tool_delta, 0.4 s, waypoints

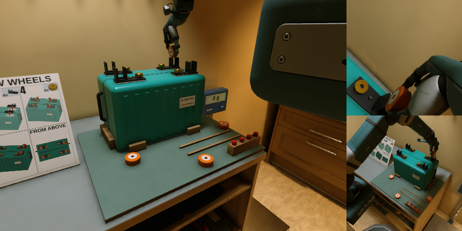R -2 79 851, 11 99 6, -51 0 86, 28, tips 15 16 125, 15 74 125, 6 45 64. Base. Camera 399, 0 41 91, 100 -1 0

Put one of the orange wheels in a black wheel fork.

R500500510500500500485t501507499i500493499m500500500 B500500500
